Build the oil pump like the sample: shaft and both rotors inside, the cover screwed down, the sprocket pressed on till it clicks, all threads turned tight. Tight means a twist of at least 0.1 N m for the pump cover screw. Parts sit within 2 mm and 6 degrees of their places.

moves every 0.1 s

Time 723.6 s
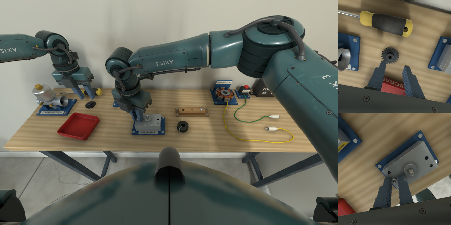C550 R473598325501600500594499467015e544527311 L414596351500600499600500499034e384523285 E500550

R500500500500446500500
R500500500500446500500
R500500500500446500500
R500500500500446500500
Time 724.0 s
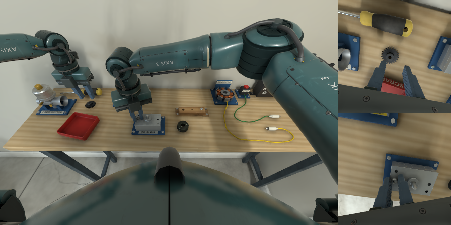C550 R473597325501600500589499546015e544529311 L414596351500600499600500499034e384523285 E500550

R500500500500446500500
R500500500500454500485
R500500500500491500500
R500500500500532500500
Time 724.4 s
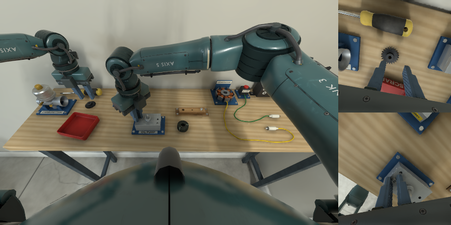C550 R473597325501600500568499574010e545530311 L414596351500600499600500499034e384523285 E500550

R500500500500552500500
R500500500500555500500e498492499
R500500500500555500500
R500500500500555500500
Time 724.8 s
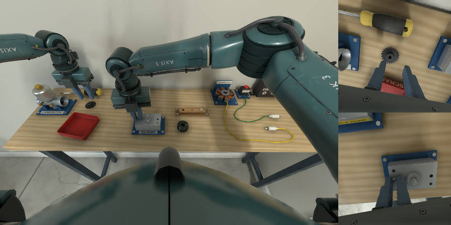C550 R473598325501600500600499500010e544528311 L414596351500600499600500499034e384523285 E500550

R500500500500555500500
R500500500500555500500
R500500500500555500500
R500500500500555500500
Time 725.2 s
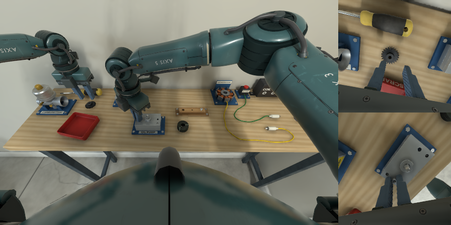C550 R473597325501600500568499427010e544526311 L414596351500600499600500499034e384523285 E500550

R500500500500555500500
R501500500500555500500e498491498
R501500500500555500500
R501500500500556500500
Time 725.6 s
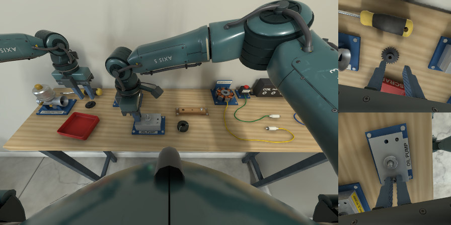C550 R473597325501600500502500400010e543523310 L414596351500600499600500499034e384523285 E500550

R501500500500555500500
R501500500500555500500
R501500500500555500500
R501500500500555500500
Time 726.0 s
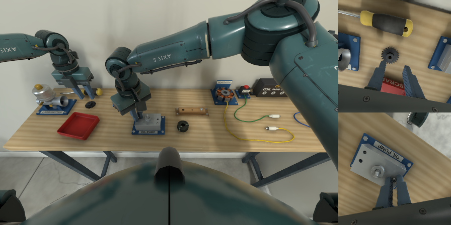C550 R473597325501600500421501438010e542520309 L414596351500600499600500499034e384523285 E500550

R501501500500555500500e495488496
R501501500500556500500
R501501500500555500500
R501501500499555500500
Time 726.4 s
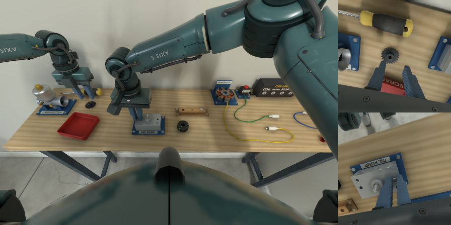C550 R473597325501600500401501516010e540515308 L414596351500600499600500499034e384523285 E500550

R501501500499555500500
R501501500500556499500
R501501500500555499500
R501501500500555499500
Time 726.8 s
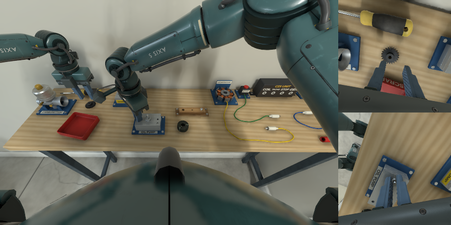C550 R473597325501600500446501584010e537511306 L414596351500600499600500499034e384523285 E500550

R501501500500555500500
R501501500500551500500
R501501500500532499500
R501501500500511499500
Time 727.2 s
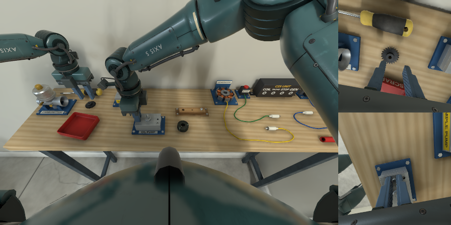C550 R473597325501600500502500600010e534507303 L414596351500600499600500499034e384523285 E500550

hold
R501501500500500500500
hold
R501501500500496499510
R501501500500477499505
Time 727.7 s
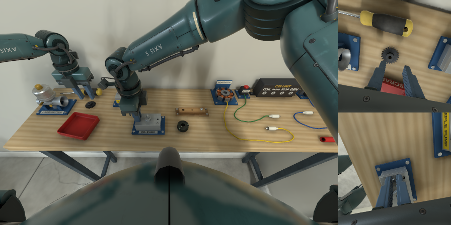C550 R473597325501600500501500600010e534507303 L414596351500600499600500499034e384523285 E500550

R500501500500456500500
R499500500499446501500
R500499500500445500500
R500499500500445500500
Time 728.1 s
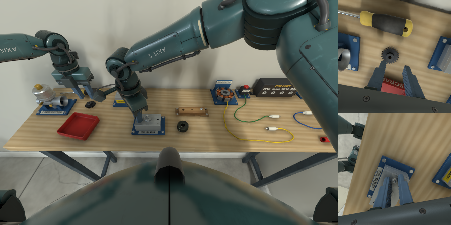C550 R473597325501600500434501575015e537512306 L414596351500600499600500499034e384523285 E500550

R500500500500445500500
R500500500500444500500
R500500500500444500500
R499500500500445500500
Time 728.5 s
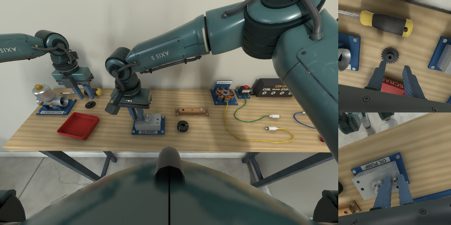C550 R473597325502600500401502512015e540517308 L414596351500600499600500499034e384523285 E500550

R499500500500446500500
R500500499500445500500e503506502
R500500500500445500500
R500500500500445500500
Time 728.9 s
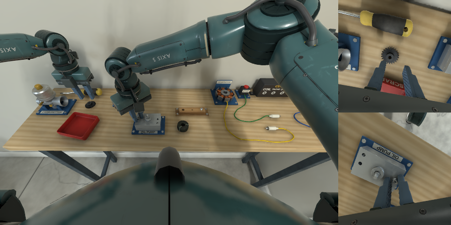C550 R473597325502600500431501428015e541520309 L414596351500600499600500499034e384523285 E500550

R500500501500445500500
R500500500500445500500
R500500500499445500500
R500500500499444500500
